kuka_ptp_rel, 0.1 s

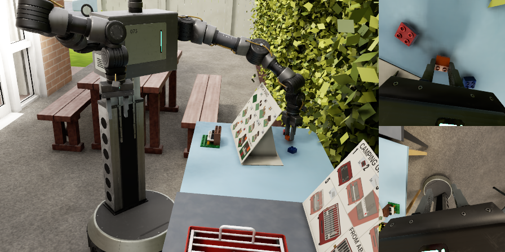R joints 120 47 -116 136 -73 11 12, 394 -300 317, 0 0 -100, -28 -96 0, 46. L joints 73 46 -118 43 -52 19 -11, 531 595 33, 0 0 -100, 95 -30 0, 31. Torso joints 790. Base. Camera 1474 -885 804, -70 60 -40, 64 77 3

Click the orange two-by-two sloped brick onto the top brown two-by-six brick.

R: PTP_REL {A1 -0.08, A2 -0.06, A3 -0.03, A4 -0.23, A5 0.01, A6 0.02, A7 -0.17}
L: PTP_REL {A1 1.83, A2 1.18, A3 0.06, A4 2.71, A5 -1.25, A6 -1.16, A7 -0.73}
L: GRIP(0.0)
